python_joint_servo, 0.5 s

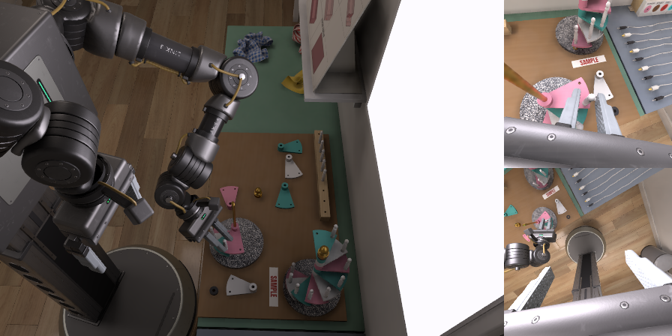R joints 154 14 -125 127 -40 41 -158, 369 -118 575, 0 0 -100, 0 -100 0, 110. L joints 63 21 -118 114 -31 -77 138, 443 87 144, 65 -13 -75, -21 -98 -1, 24. Torso joints 921. Base. Camera 651 -323 1140, -17 54 -82, 96 29 -1
right.servo_j([2.696, 0.246, -2.178, 2.217, -0.691, 0.720, -2.752])
right.gripper.move(0.110)
left.servo_j([1.094, 0.359, -2.052, 1.985, -0.534, -1.347, 2.403])
left.gripper.move(0.024)
torso.move(0.921)
base.move(0.000, 0.000, 0.000)

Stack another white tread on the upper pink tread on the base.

right.servo_j([2.698, 0.245, -2.175, 2.218, -0.691, 0.721, -2.748])
left.servo_j([0.898, 0.473, -1.741, 2.110, -0.699, -1.429, 2.249])
